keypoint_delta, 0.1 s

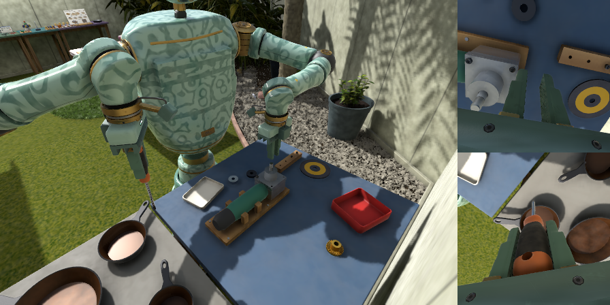R -205 314 395, -3 100 -1, 14 -1 -99, 30. L 125 470 637, 0 100 1, 74 -1 68, 17. Base. Camera 585, -3 58 81, 100 5 0

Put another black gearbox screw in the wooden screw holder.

R500500500504500470496500530 L467496466500501498500501498 B500500500
